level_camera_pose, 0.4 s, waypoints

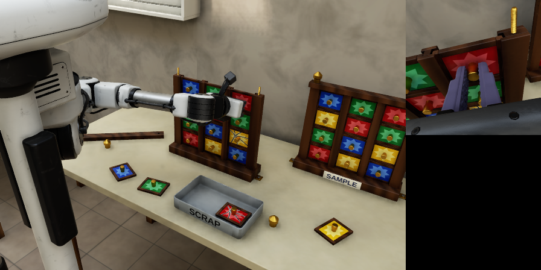R 120 435 985, 52 29 81, 84 0 -54, 15. Base. Camera 697, 1 49 87, 100 -2 0
R530609496552529581584500446015 B500500500

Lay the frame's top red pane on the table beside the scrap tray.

R530608496552529580584499446000
